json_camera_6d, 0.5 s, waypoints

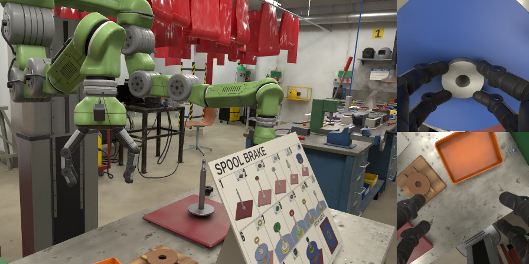R -184 82 614, -2 100 9, -96 0 -29, 84, tips 18 -50 147, 18 50 147, -18 50 147, -18 -50 147. L 200 128 1040, -6 98 18, -5 18 -98, 30, tips 20 22 145, 18 -24 145, -18 -21 145, -18 20 145. Base. Camera 1254, 5 -98 -18
{"right": {"position": [-0.184, 0.082, 0.614], "rotation": [0.284, 0.094, -0.954, -0.958, 0.003, -0.285], "gripper": 0.084, "thumb": [0.018, -0.050, 0.147], "index": [0.018, 0.050, 0.147], "middle": [-0.018, 0.050, 0.147], "ring": [-0.018, -0.050, 0.147]}, "left": {"position": [0.200, 0.128, 1.040], "rotation": [0.997, 0.067, -0.039, -0.051, 0.178, -0.983], "gripper": 0.030, "thumb": [0.020, 0.022, 0.145], "index": [0.018, -0.024, 0.145], "middle": [-0.018, -0.021, 0.145], "ring": [-0.018, 0.020, 0.145]}, "base": [0.000, 0.000, 0.000]}

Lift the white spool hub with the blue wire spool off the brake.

{"right": {"position": [-0.186, 0.082, 0.614], "rotation": [0.284, 0.095, -0.954, -0.959, 0.005, -0.285], "gripper": 0.084, "thumb": [0.018, -0.051, 0.146], "index": [0.018, 0.051, 0.146], "middle": [-0.018, 0.051, 0.146], "ring": [-0.018, -0.051, 0.146]}, "left": {"position": [0.199, 0.156, 1.044], "rotation": [0.997, 0.059, -0.042, -0.052, 0.175, -0.983], "gripper": 0.016, "thumb": [0.019, 0.006, 0.139], "index": [0.018, 0.000, 0.136], "middle": [-0.018, 0.001, 0.136], "ring": [-0.018, -0.002, 0.136]}, "base": [0.000, 0.001, 0.000]}
